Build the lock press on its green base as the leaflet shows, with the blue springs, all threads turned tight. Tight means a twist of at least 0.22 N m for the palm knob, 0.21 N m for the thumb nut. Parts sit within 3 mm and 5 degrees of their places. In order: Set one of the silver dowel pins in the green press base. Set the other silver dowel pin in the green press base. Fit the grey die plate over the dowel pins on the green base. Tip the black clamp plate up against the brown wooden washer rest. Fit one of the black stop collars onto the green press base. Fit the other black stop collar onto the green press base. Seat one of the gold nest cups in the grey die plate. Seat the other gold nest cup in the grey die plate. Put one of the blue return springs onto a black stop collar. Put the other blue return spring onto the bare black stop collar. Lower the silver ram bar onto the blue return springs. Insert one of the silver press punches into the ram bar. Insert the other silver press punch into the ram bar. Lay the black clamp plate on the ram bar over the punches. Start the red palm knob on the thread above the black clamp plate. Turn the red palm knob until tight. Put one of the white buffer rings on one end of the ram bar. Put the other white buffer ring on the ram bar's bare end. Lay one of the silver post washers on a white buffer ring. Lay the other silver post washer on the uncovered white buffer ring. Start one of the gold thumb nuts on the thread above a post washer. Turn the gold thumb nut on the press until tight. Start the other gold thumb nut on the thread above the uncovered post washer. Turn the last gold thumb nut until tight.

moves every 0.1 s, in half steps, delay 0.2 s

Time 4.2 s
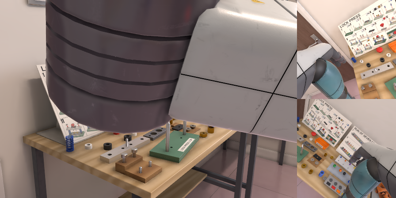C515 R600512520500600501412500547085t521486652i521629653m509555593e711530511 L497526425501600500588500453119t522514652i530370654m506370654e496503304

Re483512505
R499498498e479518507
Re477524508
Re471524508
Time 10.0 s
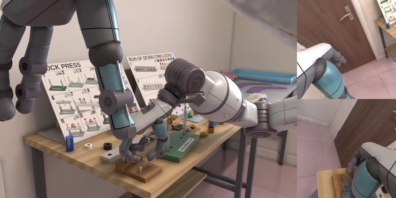C515 R497587419499600502403500474006t524539633i527577636m509554593e603581490 L478524318500600500588500453119t522514652i530370654m506370654e543520211

R491510499
R485520500
R487526499497500499500
R492524501
R496520500
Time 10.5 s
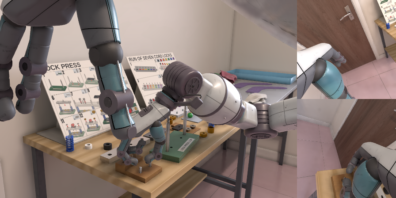C515 R495590419499600501403500474006t524539633i527577636m509554593e603582489 L478524318500600500588500453119t522514652i530370654m506370654e543520211

R498514501
hold
R500502500
Rt500502500i500498500
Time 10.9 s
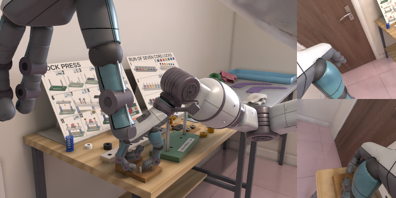C515 R494594419499600500403499474006t524539633i527577636m509554593e604584488 L478524318500600500588500453119t522514652i530370654m506370654e543520211

Rt499505500i500495500
Ri500495500
Rt500504500i501495500
Ri501495500
Rt500503500i500495500
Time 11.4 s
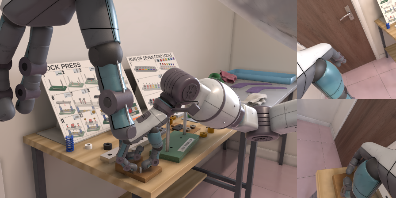C515 R494594419499600500403499474000t524543633i527573636m509554593e604584488 L478524318500600500588500453119t522514652i530370654m506370654e543520211

Rt500503500i500495500
Rt500499500i500499500
Rt501501498i501498498m500500499
Rt501502498m500499496
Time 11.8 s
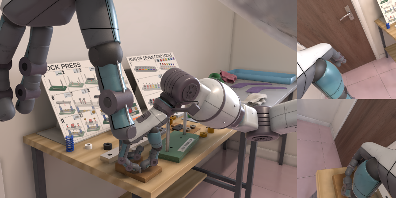C515 R494593419499600500403499474000t524545634i527568636m509554593e604584488 L478524318500600500588500453119t522514652i530370654m506370654e543520211

Rt500503499i500497499
Ri500498499m500500496
Rm500500496
hold
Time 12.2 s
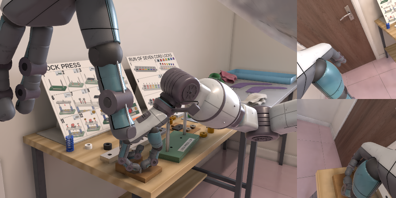C515 R494593419499600500403499474000t524545633i528568635m509554590e604584488 L478524318500600500588500453119t522514652i530370654m506370654e543520211

Rm500501498
R500500500
R500488500
R501474502500502500500
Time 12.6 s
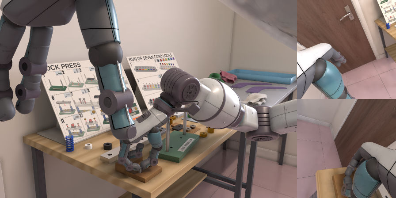C515 R494593419499600500403499474000t524545633i527568635m509554585e604584488 L479524318500600500588500453119t522514652i530370654m506370654e543520211

R500448504500506500500
R498430510502512499500
R496412526502516499500
R495410544500520500500e481448517
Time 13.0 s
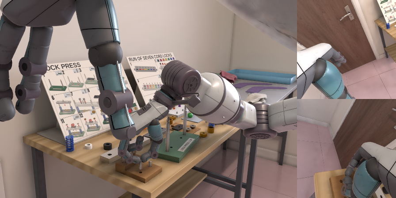C515 R494584420499600501402500478000t524546633i527568635m509555585e601580489 L478524318500600500588500453119t522514652i530370654m506370654e543520211

R496414562500522500500
R500424576500524500500
R509440587500524500500
R523454595500524500500
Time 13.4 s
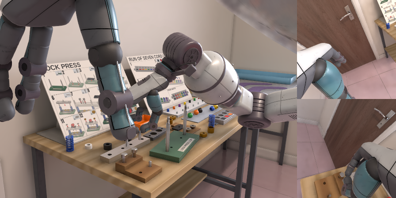C515 R494568430499600501400500491000t524546633i527568635m509555585e598572491 L478524318500600500588500453119t522514652i530370654m506370654e543520211

R545470590502522499500
R564482579502522499500
R580504564502522499500e579500542
R585518551500522500500e586506539
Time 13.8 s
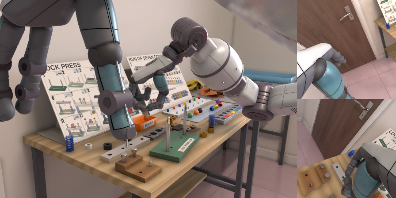C515 R500560448500600501400500508000t524546633i527568635m509555585e605567498 L478524318500600500588500453119t522514652i530370654m506370654e543520211

R574536536499520498500
R555546522499516498500
R530558509
R512566502
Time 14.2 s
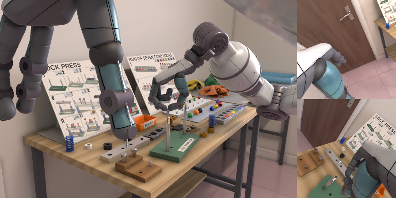C515 R518566458499600500403499524000t524546633i527568635m509555585e625570507 L479523318500600500588500453119t522514652i530370654m506370654e543520211

R500576500
R499580498
R500568500i500498499
R500548500
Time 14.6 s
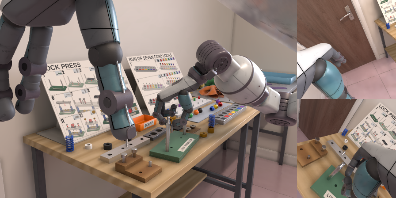C515 R519580458500600501403500524000t524546633i527568635m509555585e632577506 L478524318500600500588500453119t522514652i530370654m506370654e543520211

R500526500
hold
hold
hold
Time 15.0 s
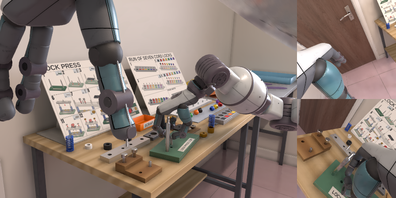C515 R519587458500600501403500524000t524546633i527568636m509555585e634580505 L478524318500600500588500453119t522514652i530370654m506370654e543520211

R500502500
R500506500
R500510500
R500510500
R500508500
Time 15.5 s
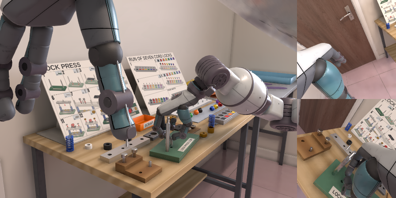C515 R519588458500600501403500524000t524546633i527568636m509555585e635580505 L478524318500600500588500453119t522514652i530370654m506370654e543520211

R500506500e505496502
R500504500
R500502500
hold
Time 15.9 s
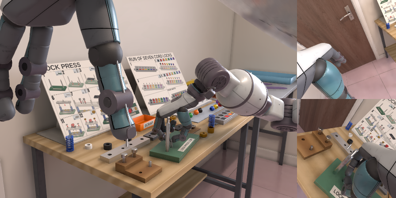C515 R519590458500600501403500524000t524546633i527568636m509555585e635580505 L478523318500600500588500453119t522514652i530370654m506370654e543520211

hold
R500506500
R500512500
R500512500
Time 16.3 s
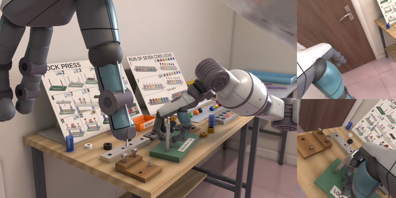C515 R519590458500600501403500524000t524546633i527568636m509555585e636580505 L478524318500600500588500453119t522514652i530370654m506370654e543520211

hold
hold
hold
Rt500501500i500499500
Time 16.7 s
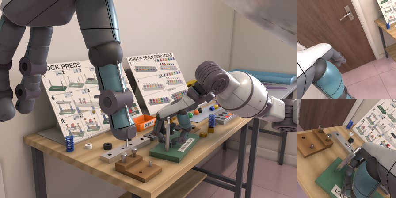C515 R519592458500600501403500524000t524546633i527568636m509555585e636581505 L478524318500600500588500453119t522514652i530370654m506370654e543520211

R500500500500498500500t500499500i500499500
Ri500501500
R500500500500500500500t500499500
Rt500498500i500503500m500500501
R500498500t500495500i499507500m500500503
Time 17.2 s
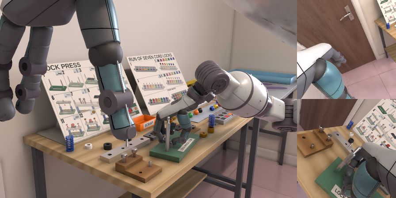C515 R519592458500600501403500523000t524545633i527568636m509555585e636581505 L478524318500600500588500453119t522514652i530370654m506370654e543520211

R500482500i499507500m500499505
R500462500t500498500m500500505
R500436500m500500504
R500420500
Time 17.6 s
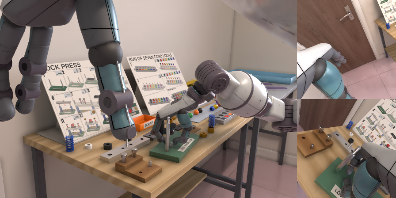C515 R519590458500600501403500524003t524541633i527574636m509554588e636581505 L478524318500600500588500453119t522514652i530370654m506370654e543520211

R499410498
R498412494502496499500t501499500i500501500e460456508
R490426481504490498500m500500501
R480442463508484499500t500499500
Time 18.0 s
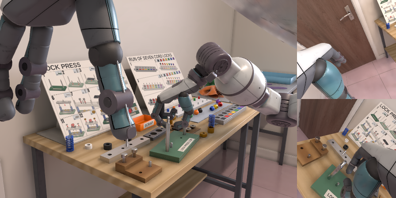C515 R519575458500600501403500524004t524541633i526576636m509554592e630575506 L478524318500600500588500453119t522514652i530370654m506370654e543520211

R468464440510478498500
R460484421510472498500
R455516410510470498500
R456540412511470500500
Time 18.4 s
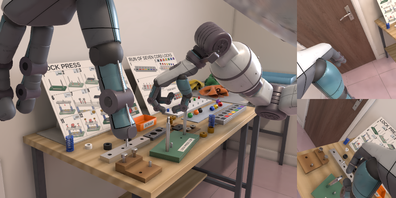C515 R515563451500600505401499514005t524540633i526577636m509554593e618568505 L479523318500600500588500453119t522514652i530370654m506370654e543520211

R463568424512470502500e468524470
R472582440512470503500
R483584461510472502500
R493576479508478503500
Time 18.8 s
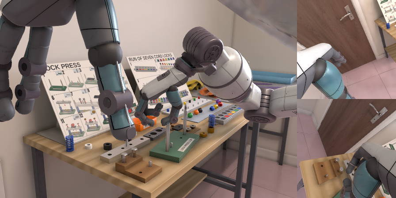C515 R505572433499599515401501490005t524540633i526577636m509554593e606572496 L478524318500600500588500453119t522514652i530370654m506370654e543520211

R497560493503484503500
R498542496501490502500
R500520500
hold
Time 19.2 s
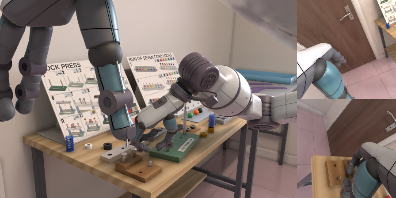C515 R503586429495598520403500475005t524540633i526577636m509554593e609577495 L478524318500600500588500453119t522514652i530370654m506370654e543520211

R500500500
R500500500500500500500
R500502500
R493508499
R485518496
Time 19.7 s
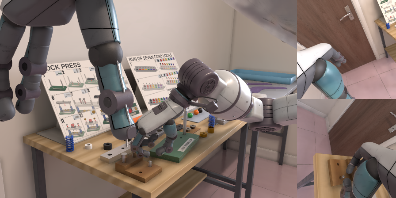C515 R503588429495598520403500474005t524540633i526577636m509554593e609578495 L478524318500600500588500453119t522514652i530370654m506370654e543520211

R487522495
R492522497
R498516501
R500512500
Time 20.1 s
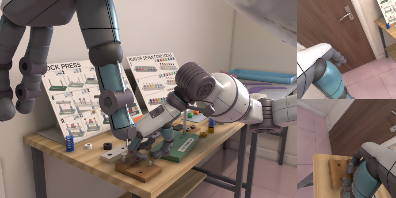C515 R501591428495598520403500474005t524540633i526577636m509554593e608579494 L478524318500600500588500453119t522514652i530370654m506370654e543520211

hold
R500502500
hold
Rt500504500i500496500
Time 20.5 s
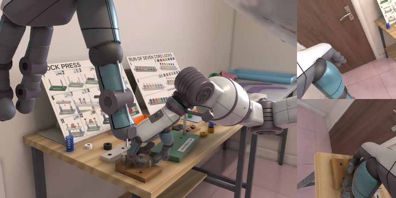C515 R501593428495598520403500474005t524540633i526577636m509554593e609581494 L478524318500600500588500453119t522514652i530370654m506370654e543520211

Rt500505500i501495500
Rt500505500i501494500
Rt500503500i501494500
Rt500503500i500495500
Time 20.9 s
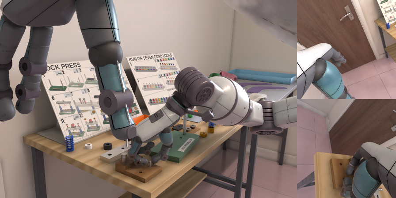C515 R501593428495598520403500474000t524544633i527572636m509554593e609581494 L478524318500600500588500453119t522514652i530370654m506370654e543520211

Rt500503500i500495500
Rt500499499i500499499
Rt501501498i501498498m500500498
Ri501498498m500499496
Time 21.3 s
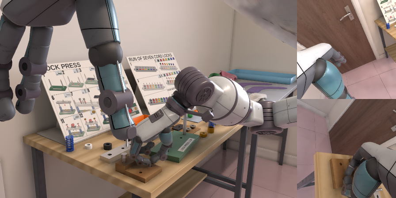C515 R501593428495598520403500474000t524546634i527568636m509554593e609581494 L479524318500600500588500453119t522514652i530370654m506370654e543520211

Rt500502499
Rm500500496
Rm500500497
Rm500501497
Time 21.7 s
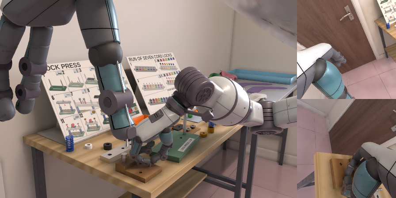C515 R501593428495598520403500474000t524545633i528568635m509554589e609581494 L478524318500600500588500453119t522514652i530370654m506370654e543520211

R500494500
R500482500
R504472500
R516466502e498480512
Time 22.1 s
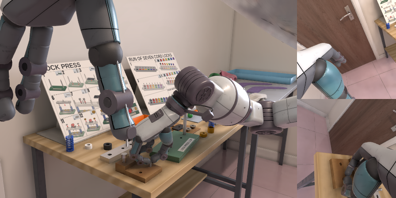C515 R501592428495598520403500474000t524545633i528568635m509555586e609580494 L478524318500600500588500453119t522514652i530370654m506370654e543520211

R535466507
R559468512
R580474518
R593478523
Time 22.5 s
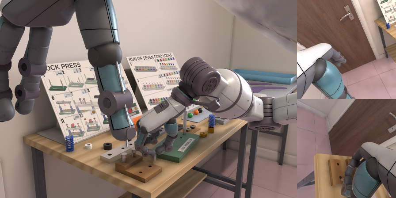C515 R506586429495598520403500474000t524545633i528568635m509555586e610577496 L478524318500600500588500453119t522514652i530370654m506370654e543520211

R597482535
R594488547501502497500
R581492563m500500499e602474546
R565496575499502498500t501503499i500498499e605468542
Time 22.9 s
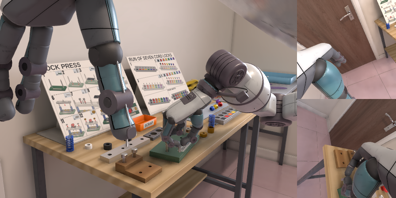C515 R525581434494598520403499474000t524545633i528568635m509555586e623575503 L478524318500600500588500453119t522514652i530370654m506370654e543520211

R540498589m500500498
R516502598t501502500m500500499
R494506603
R479510603m500500501
